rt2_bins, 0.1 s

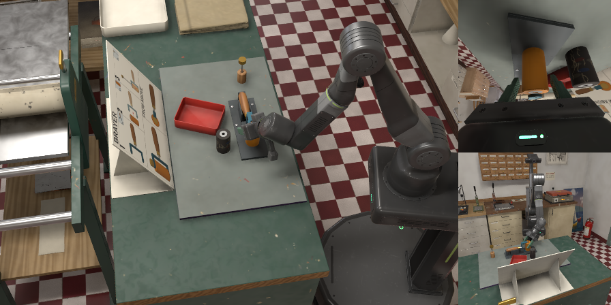R 569 -106 76, 35 -59 -73, 86 51 -1, 64. Base. Camera 534 1076 1492, 5 -60 -80, -99 -10 1

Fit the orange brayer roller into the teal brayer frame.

0 126 131 128 128 128 128 106 128 128 128
